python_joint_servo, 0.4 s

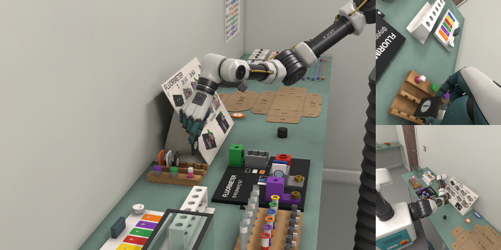R joints 30 43 69 35 -69 -21, 514 -597 112, -8 -24 -97, 100 2 -9, 22, tips 15 21 124, 15 71 125, 7 44 65, -10 41 58, -22 41 52. Torso joints 428. Base. Camera 1820 38 670, -84 -42 -34, -44 90 -3
arm.servo_j([0.520, 0.755, 1.208, 0.610, -1.209, -0.362])
arm.gripper.move(0.022)
arm.move_thumb(0.015, 0.021, 0.124)
arm.move_index(0.015, 0.071, 0.125)
arm.move_middle(0.007, 0.044, 0.065)
arm.move_ring(-0.010, 0.041, 0.058)
arm.move_little(-0.022, 0.041, 0.052)
torso.move(0.428)
base.move(0.000, 0.000, 0.000)

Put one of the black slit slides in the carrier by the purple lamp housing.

arm.servo_j([0.429, 0.623, 1.450, 0.257, -1.392, 0.137])
arm.gripper.move(0.007)
arm.move_thumb(0.016, 0.032, 0.122)
arm.move_index(0.016, 0.061, 0.123)
arm.move_middle(0.007, 0.045, 0.062)
arm.move_ring(-0.010, 0.042, 0.056)
arm.move_little(-0.022, 0.041, 0.051)
